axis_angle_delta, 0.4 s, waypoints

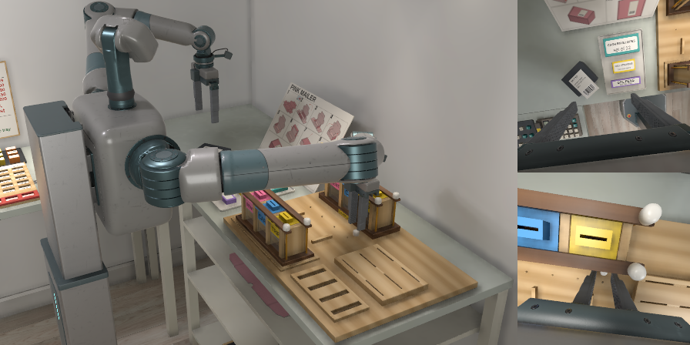R 691 -123 63, 0 0 -100, 0 -100 0, 34. L 455 445 269, 0 0 -100, 0 -100 0, 128. Base. Camera -306 -1423 1040, 41 80 -45, 89 -46 -1

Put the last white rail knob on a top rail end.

right position: 0.0 -0.1 -2.9; rotation: -0.30 0.25 0.92 0.5
left position: 0.0 0.0 0.0; rotation: 0.86 -0.50 0.07 0.1
base: 0.0 0.0 0.0
